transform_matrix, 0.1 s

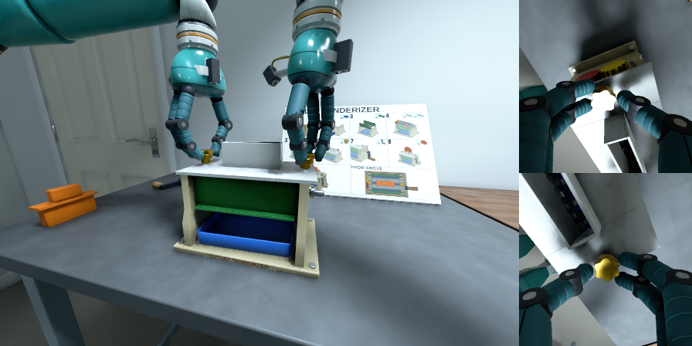R 451 110 157, -1 0 -100, 99 -17 -1, 24, tips 0 -21 145, 12 22 147, -12 17 146. L 412 280 157, 0 1 -100, 99 -17 0, 23, tips 0 21 146, 12 -19 146, -12 -21 147. Base. Head 29 14. Camera 189 46 189, 85 47 -24, 49 -87 0
right matrix: 0.172 0.985 -0.007 0.451 0.985 -0.172 0.000 0.110 -0.002 -0.007 -1.000 0.157; gripper: 0.024; thumb: 0.000 -0.021 0.145; index: 0.012 0.022 0.147; middle: -0.012 0.017 0.146
left matrix: 0.169 0.986 0.002 0.412 0.986 -0.169 0.007 0.280 0.008 0.001 -1.000 0.157; gripper: 0.023; thumb: 0.000 0.021 0.146; index: 0.012 -0.019 0.146; middle: -0.012 -0.021 0.147
base: 0.000 0.000 0.000
head: 0.510 0.244

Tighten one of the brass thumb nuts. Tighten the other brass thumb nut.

right matrix: -0.302 0.953 -0.012 0.452 0.953 0.303 0.003 0.108 0.006 -0.011 -1.000 0.156; gripper: 0.026; thumb: 0.000 -0.022 0.145; index: 0.012 0.023 0.147; middle: -0.012 0.020 0.146
left matrix: -0.314 0.950 -0.001 0.410 0.949 0.314 0.008 0.281 0.008 0.001 -1.000 0.156; gripper: 0.027; thumb: 0.000 0.022 0.146; index: 0.012 -0.021 0.146
